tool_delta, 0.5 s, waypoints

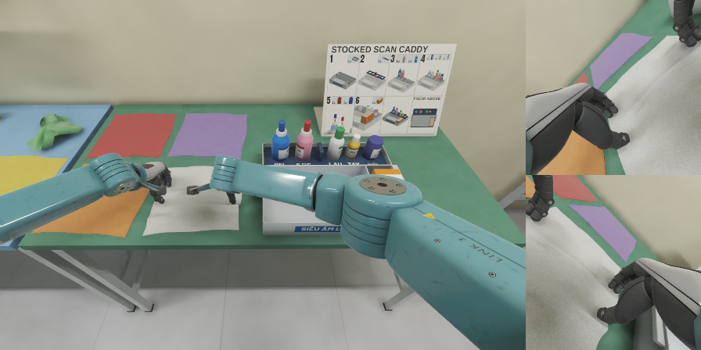R -84 562 429, 0 100 0, 0 0 100, 42, tips 16 17 125, 21 75 126, 5 75 125. L -288 562 430, 0 100 1, -1 1 -100, 43, tips 15 -18 125, 21 -75 125, 4 -76 125. Base. Head 0 49. Camera 577, 0 75 66, 100 0 0

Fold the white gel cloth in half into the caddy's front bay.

R500499503500500500504t499498501i500500500m499503500 L499501505500500500501t500501500i500500500m500501500 B500500500 E499500
